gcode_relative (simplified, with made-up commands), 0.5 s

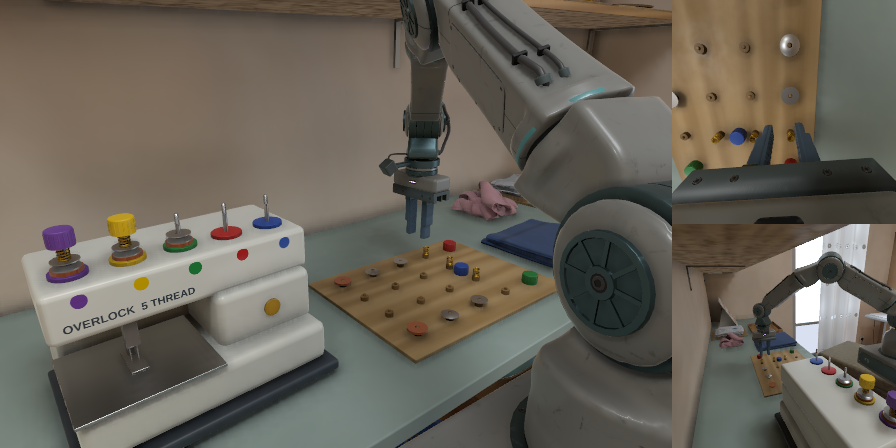R 604 -297 86, 0 1 -100, 100 8 0, 28. Base. Camera -44 329 418, 79 -51 -34, -55 -83 -2

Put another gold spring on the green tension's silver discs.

G91 G1 X9.6 Y-32.8 Z-21.4
